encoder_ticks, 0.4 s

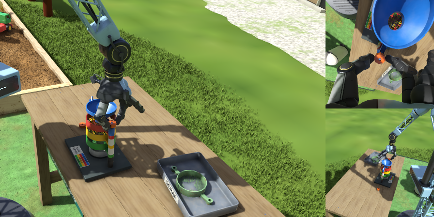R joints -20 32 25 120 -25 33 -22, 485 361 985, 1 0 -100, 8 100 0, 29, tips 0 -27 176, 30 124 157, 0 25 178, -30 125 157. Torso joints 585. Base. Camera 1096 -392 1652, -41 75 -52, 83 54 12
1823,2412,2334,3411,1762,2423,1792,29,0,-27,176,30,124,157,0,25,178,-30,125,157,585,0,0,2048

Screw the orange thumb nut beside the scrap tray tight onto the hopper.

1709,2392,2194,3409,1905,2405,2220,10,0,-8,168,30,113,166,0,-4,166,-30,114,166,585,0,0,2048
